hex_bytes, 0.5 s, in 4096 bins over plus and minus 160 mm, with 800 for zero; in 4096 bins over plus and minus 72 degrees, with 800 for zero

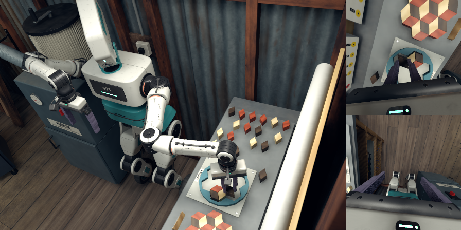R -535 898 864, 0 100 0, -88 0 47, 128. L 49 1120 630, 1 100 0, -100 1 -3, 30. Base. Camera 2073, -12 71 69, 99 16 0

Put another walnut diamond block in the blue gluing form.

8008008008008008000007F181E91C800800800D69800800800
